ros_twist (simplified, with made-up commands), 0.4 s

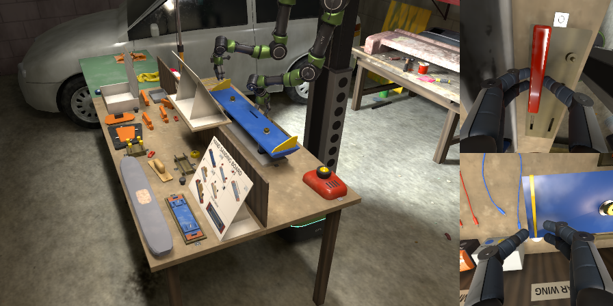R 432 -399 204, -3 5 -100, -3 100 5, 23, tips 0 -21 145, 12 19 147, -12 19 146. L 287 -89 40, 6 0 -100, -100 0 -6, 16, tips 0 17 144, 12 -16 146, -12 -16 146. Base. Camera 1311 1787 1154, -33 -77 -54, -91 40 -1

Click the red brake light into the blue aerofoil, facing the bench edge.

right_twist: {linear: {x: 0.000, y: 0.000, z: 0.000}, angular: {x: 0.00, y: 0.00, z: 0.00}}
right_gripper: {position: 0.023}
right_thumb: {thumb_x: 0.000, thumb_y: 0.000, thumb_z: 0.000}
right_index: {index_x: 0.000, index_y: 0.000, index_z: 0.000}
right_middle: {middle_x: 0.000, middle_y: 0.000, middle_z: 0.000}
left_twist: {linear: {x: -0.002, y: 0.001, z: 0.002}, angular: {x: 0.00, y: 0.00, z: 0.00}}
left_gripper: {position: 0.001}
left_thumb: {thumb_x: 0.000, thumb_y: 0.000, thumb_z: 0.000}
left_index: {index_x: 0.000, index_y: 0.000, index_z: 0.000}
left_middle: {middle_x: 0.000, middle_y: 0.000, middle_z: 0.000}
cmd_vel: {linear: {x: 0.000, y: 0.000}, angular: {z: 0.000}}
